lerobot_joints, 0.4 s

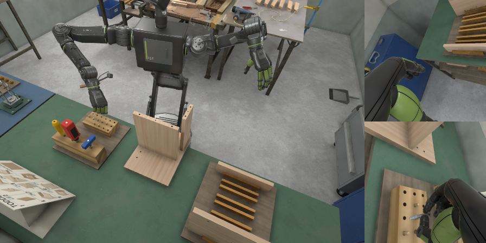R joints 104 73 -120 127 64 -39 14, 417 -240 916, 14 -12 -98, 67 74 0, 0, tips 18 36 106, 19 54 107, 7 43 67, -10 42 61, -21 41 55. L joints 49 112 -13 115 89 -96 45, 299 501 1208, -4 7 -100, -82 -57 0, 96, tips 15 12 123, 21 -106 124, 4 -106 125, -12 -107 122, -29 -104 102. Torso joints 416. Base. Camera 1086 289 1778, -63 -8 -77, -19 98 6
{"right_j1.pos": 104.3, "right_j2.pos": 73.4, "right_j3.pos": -120.3, "right_j4.pos": 127.1, "right_j5.pos": 63.5, "right_j6.pos": -39.2, "right_j7.pos": 13.6, "right_grip.pos": 0, "right_thumb_x.pos": 17.7, "right_thumb_y.pos": 36.1, "right_thumb_z.pos": 105.9, "right_index_x.pos": 18.8, "right_index_y.pos": 54.5, "right_index_z.pos": 107.2, "right_middle_x.pos": 6.5, "right_middle_y.pos": 43.4, "right_middle_z.pos": 67.4, "right_ring_x.pos": -10.2, "right_ring_y.pos": 41.8, "right_ring_z.pos": 60.6, "right_little_x.pos": -21.1, "right_little_y.pos": 40.6, "right_little_z.pos": 54.6, "left_j1.pos": 49.5, "left_j2.pos": 111.8, "left_j3.pos": -12.9, "left_j4.pos": 115.3, "left_j5.pos": 89.3, "left_j6.pos": -95.7, "left_j7.pos": 44.8, "left_grip.pos": 100, "left_thumb_x.pos": 14.8, "left_thumb_y.pos": 11.8, "left_thumb_z.pos": 122.7, "left_index_x.pos": 21.3, "left_index_y.pos": -105.6, "left_index_z.pos": 124.2, "left_middle_x.pos": 4.1, "left_middle_y.pos": -106.5, "left_middle_z.pos": 125.3, "left_ring_x.pos": -12.3, "left_ring_y.pos": -106.8, "left_ring_z.pos": 121.6, "left_little_x.pos": -28.6, "left_little_y.pos": -104.4, "left_little_z.pos": 102.2, "t1.pos": 416.4, "forward.pos": 0.0, "left.pos": 0.0, "turn_left.pos": 0.0}

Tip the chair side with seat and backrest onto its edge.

{"right_j1.pos": 104.3, "right_j2.pos": 73.4, "right_j3.pos": -120.3, "right_j4.pos": 127.1, "right_j5.pos": 63.5, "right_j6.pos": -39.2, "right_j7.pos": 13.6, "right_grip.pos": 0, "right_thumb_x.pos": 18.0, "right_thumb_y.pos": 37.8, "right_thumb_z.pos": 104.5, "right_index_x.pos": 19.2, "right_index_y.pos": 52.9, "right_index_z.pos": 105.7, "right_middle_x.pos": 6.5, "right_middle_y.pos": 44.0, "right_middle_z.pos": 67.2, "right_ring_x.pos": -10.4, "right_ring_y.pos": 41.8, "right_ring_z.pos": 60.1, "right_little_x.pos": -21.1, "right_little_y.pos": 40.6, "right_little_z.pos": 54.0, "left_j1.pos": 58.9, "left_j2.pos": 112.9, "left_j3.pos": -31.5, "left_j4.pos": 120.2, "left_j5.pos": 86.0, "left_j6.pos": -86.4, "left_j7.pos": 47.3, "left_grip.pos": 74, "left_thumb_x.pos": 14.8, "left_thumb_y.pos": -6.5, "left_thumb_z.pos": 124.6, "left_index_x.pos": 21.3, "left_index_y.pos": -89.1, "left_index_z.pos": 125.2, "left_middle_x.pos": 4.1, "left_middle_y.pos": -93.2, "left_middle_z.pos": 125.3, "left_ring_x.pos": -12.2, "left_ring_y.pos": -93.5, "left_ring_z.pos": 121.7, "left_little_x.pos": -27.4, "left_little_y.pos": -94.6, "left_little_z.pos": 107.2, "t1.pos": 416.4, "forward.pos": -0.1, "left.pos": -0.1, "turn_left.pos": 0.0}
